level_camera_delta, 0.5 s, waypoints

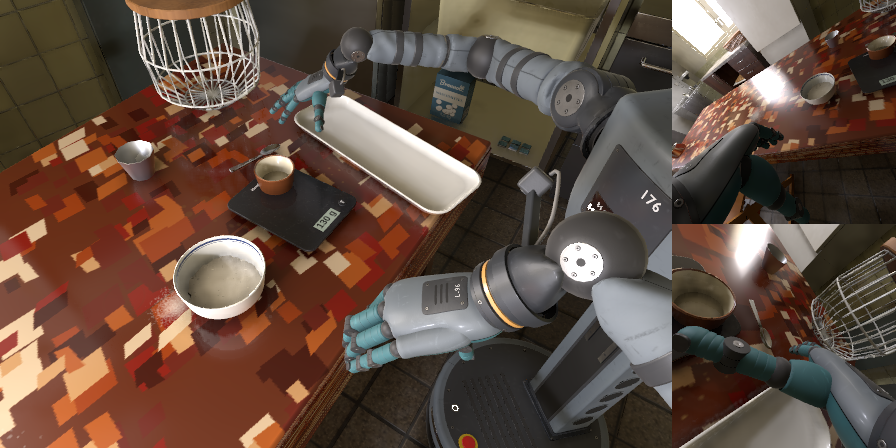R -46 629 861, 10 99 9, -97 7 24, 96, tips 122 1 31, 24 126 113, 5 153 102, -17 145 98, -38 123 85. L 80 451 227, 0 100 0, 99 0 -15, 96, tips 15 12 123, 21 -106 124, 4 -106 125, -13 -107 122, -28 -104 102. Camera 1443, 0 75 66, 100 0 0

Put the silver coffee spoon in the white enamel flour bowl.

R426465480495543510499t500500500i500500500r500500501l500500500 L500500500
